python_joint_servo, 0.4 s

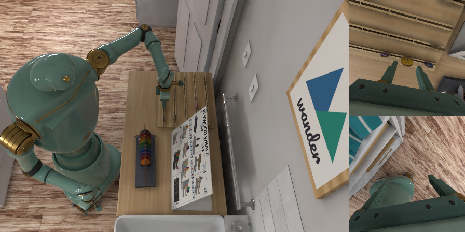R joints -4 5 -8 107 39 -112 45, 320 -221 610, 0 0 -100, 0 -100 0, 110. L joints 73 84 -71 125 115 -102 105, 379 385 889, -1 0 -100, 54 -84 0, 50. Torso joints 270. Base. Camera 842 -410 2200, -24 48 -85, 85 52 5
right.servo_j([-0.073, 0.084, -0.138, 1.862, 0.678, -1.947, 0.790])
right.gripper.move(0.110)
left.servo_j([1.274, 1.466, -1.243, 2.173, 2.005, -1.783, 1.824])
left.gripper.move(0.050)
torso.move(0.270)
base.move(0.000, 0.000, 0.000)

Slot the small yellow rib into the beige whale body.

left.servo_j([1.223, 1.450, -1.267, 2.158, 1.921, -1.708, 1.796])
